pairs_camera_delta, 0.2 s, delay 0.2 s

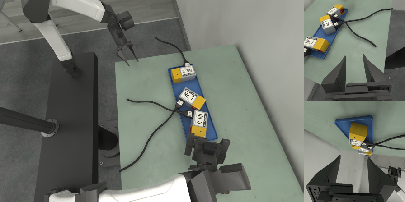R 194 162 544, 26 -51 82, -97 -13 23, 75. L -94 -194 699, 42 83 36, -86 49 -12, 47. Camera 723, -5 -36 -93

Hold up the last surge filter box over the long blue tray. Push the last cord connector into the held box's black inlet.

R: position x=-59 y=+47 z=-30 rotation rx=+0.2 ry=+0.3 rz=+0.1 | L: position x=+0 y=+0 z=+0
